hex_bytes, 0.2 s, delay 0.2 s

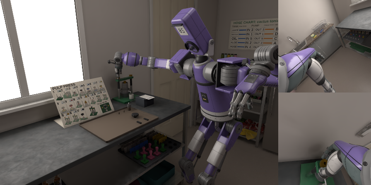R -205 388 1766, -1 100 0, -12 0 99, 29, tips 15 23 124, 23 67 125, 7 68 125, -10 41 61. L 368 290 686, 0 100 0, 84 0 55, 96, tips 15 12 123, 21 -106 124, 4 -106 125, -13 -107 122. Base. Camera 611, -1 29 96, 100 3 0

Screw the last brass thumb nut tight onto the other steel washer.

8007FA8017FE7F9347B0780180C7FD8008008008007F37FF80080081F800800800800800800000800800800800800800800800800800800800800800800
